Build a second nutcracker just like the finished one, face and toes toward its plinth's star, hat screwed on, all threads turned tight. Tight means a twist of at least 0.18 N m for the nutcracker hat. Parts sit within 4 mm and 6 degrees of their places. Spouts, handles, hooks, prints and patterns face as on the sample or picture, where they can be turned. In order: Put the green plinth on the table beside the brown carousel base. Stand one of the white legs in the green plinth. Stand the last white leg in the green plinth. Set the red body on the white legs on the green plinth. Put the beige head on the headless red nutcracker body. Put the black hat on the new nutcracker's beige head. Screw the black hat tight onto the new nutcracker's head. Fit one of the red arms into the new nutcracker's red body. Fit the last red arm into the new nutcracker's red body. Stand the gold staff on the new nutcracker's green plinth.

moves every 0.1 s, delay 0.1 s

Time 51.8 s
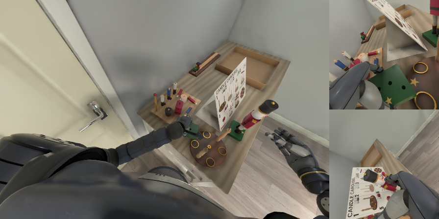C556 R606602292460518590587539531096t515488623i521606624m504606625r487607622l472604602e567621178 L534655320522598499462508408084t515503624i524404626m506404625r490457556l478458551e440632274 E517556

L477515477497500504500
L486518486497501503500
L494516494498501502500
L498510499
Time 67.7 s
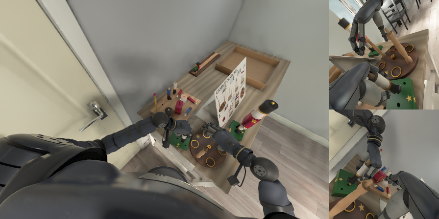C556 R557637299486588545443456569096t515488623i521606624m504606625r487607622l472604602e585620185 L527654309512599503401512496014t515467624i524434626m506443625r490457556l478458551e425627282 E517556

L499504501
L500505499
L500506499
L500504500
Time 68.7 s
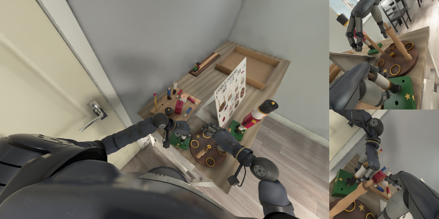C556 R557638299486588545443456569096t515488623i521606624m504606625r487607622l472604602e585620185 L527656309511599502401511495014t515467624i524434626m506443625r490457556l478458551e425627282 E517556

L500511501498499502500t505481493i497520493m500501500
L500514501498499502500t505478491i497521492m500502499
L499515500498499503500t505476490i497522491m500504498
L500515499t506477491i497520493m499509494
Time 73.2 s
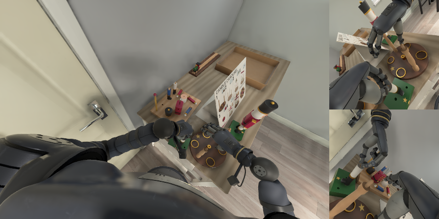C556 R557637300486588545443456569096t515488623i521606624m504606625r487607622l472604602e585620186 L524639301501600500412501453000t515456621i523442624m506447622r490460562l479460556e433629283 E517556

L503506506t501499500i500504499m501496502r500499497l500500498
L503506506t500502500i500503499m500495502r500499497l500499498
L503506506t500504502i499502500m500494503l500499498
L502505505t500505502m500494503r500499499
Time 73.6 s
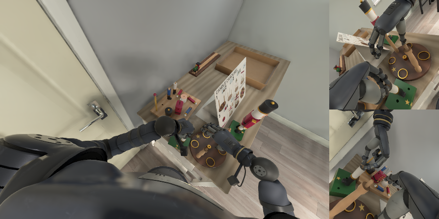C556 R557638300486588545443456569096t515488623i521606624m504606625r487607622l472604602e585620186 L525639303501600500412501453000t516457621i524441625m506447622r490459559l479460553e434629284 E517556

L502502503t501500500i499502499m500498501r500499500l501500500
Li500499500
Lt500498500i501499501m500502500r500500501l500500501
Lt500496500i500500501r500500502l500500501
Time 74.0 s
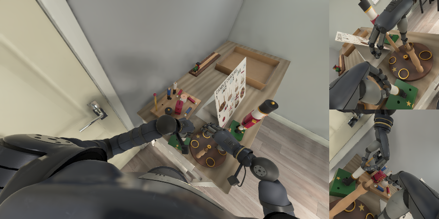C556 R557637299486588545443456569096t515488623i521606624m504606625r487607622l472604602e585620185 L526640305500600500412500453004t515462623i523444624m506442624r490458557l479459552e434629284 E517556

Lt501492498i500502500m500504499r500500501
Lt500496499i500501500m500502499r500499499
L499506501t500497499r500500499
L500509501499500501500t500499500m500501500r500500501
L499513500t499500500r500501502l500501501
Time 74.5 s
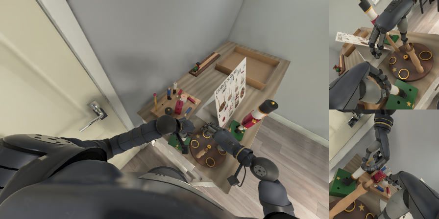C556 R557637300486588545443456569096t515488623i521606624m504606625r487607622l472604602e585620186 L527640305501600500412501453002t515461624i523444625m506444624r490458558l478459553e434629284 E517556

L499515500t500501500i500500501r500501503l501501502
L499516501m500499501l501501503
L499515501500500502500i501497501r500500502
L497514500i501496501r500500502l500500502
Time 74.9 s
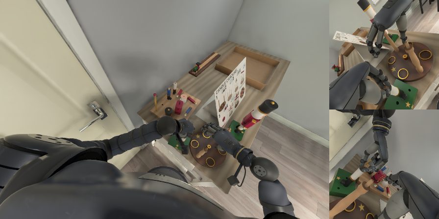C556 R557638300486588545443456569096t515488623i521606624m504606625r487607622l472604602e585620186 L527643305501600500412501453003t514464624i523447624m506446624r490459561l479460555e434629284 E517556

L497514500
Lr500501502
Lt501498500l500501501
L497514500498499502500
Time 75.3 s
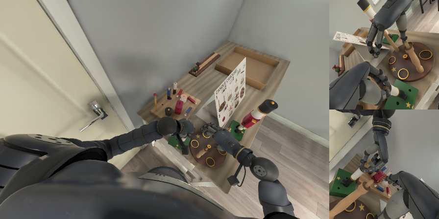C556 R557638300486588545443456569096t515488623i521606624m504606625r487607622l472604602e585620186 L527643305501600501412501453003t514465624i523447624m506446624r490459563l479460557e434629284 E517556

L497513500498495502500
L497512500499491503500
L498511500499490503500
L498511501499492502500
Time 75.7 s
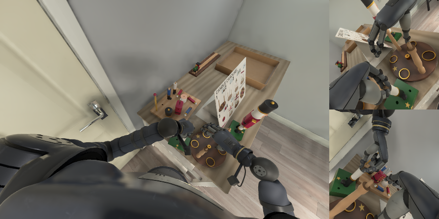C556 R557637300486588545443456569096t515488623i521606624m504606625r487607622l472604602e585620186 L527643305500600500416500446003t514464624i523447624m506445624r490460564l478461558e435630282 E517556

Ll500500501
hold
hold
L498511500498495502500r500500501
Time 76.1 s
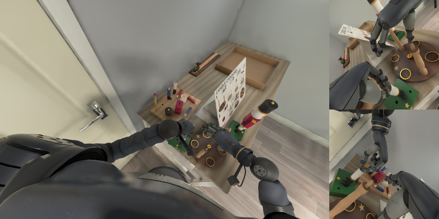C556 R557637300486588545443456569096t515488623i521606624m504606625r487607622l472604602e585620186 L527643305500600500419500442003t514464624i523447623m506445624r490460564l478461559e436631280 E517556

L498510500498491502500
L498510500499491502500
L497510500499493501500
L497510501499496501500
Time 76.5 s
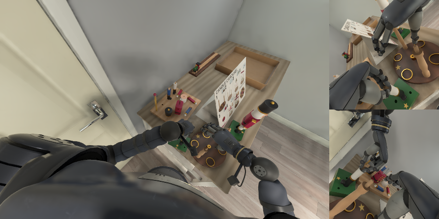C556 R557637300486588545443456569096t515488623i521606624m504606625r487607622l472604602e585620186 L527643305500600500425500434003t513464624i523447623m506445624r490460565l478461559e438631278 E517556

hold
hold
L499506500t502497499i500497501m501500501
L499504500t503487496i500501500m500504499r500500499l501499499
L500503500500500500500t504477491i499507498m500509496r500500497l501499497
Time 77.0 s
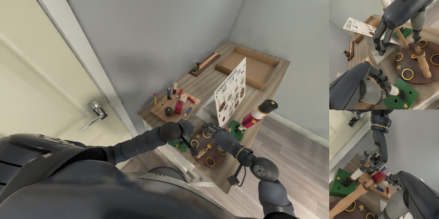C556 R557637300486588545443456569096t515488623i521606624m504606625r487607622l472604602e585620186 L527643305500600500427500432003t513464624i523447624m506445624r490460565l478461559e439632277 E517556

L499503500500499500500t504470486i498511495m499512494
L499503500500496501500i497512495r500500497
L500503500500493501500t504471486i497510495r500500497l500500498
L500503500499492500500l500500498
